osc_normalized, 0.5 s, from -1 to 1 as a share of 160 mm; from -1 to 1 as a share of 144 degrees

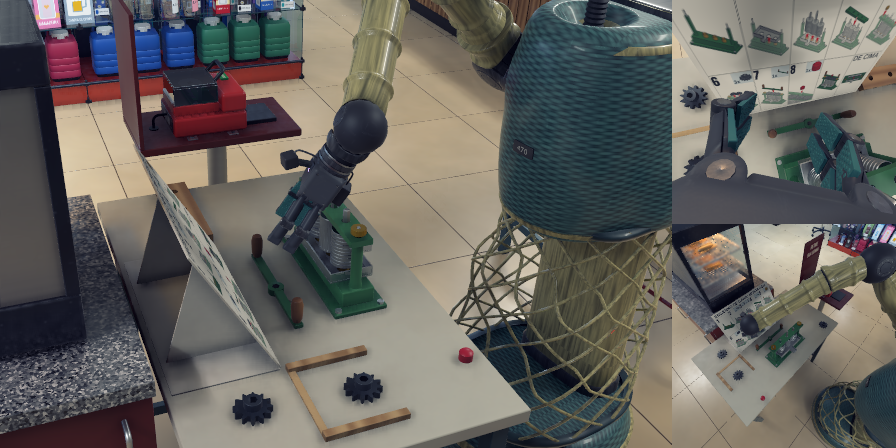R 854 88 215, 39 -32 -86, -62 -78 1, 77. Base. Camera 1485 1159 969, -48 -71 -51, -84 54 4

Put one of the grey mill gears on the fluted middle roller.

[0.418, 0.491, -0.101, -0.043, -0.064, 0.071, -0.38, 0.000, 0.000, 0.000]
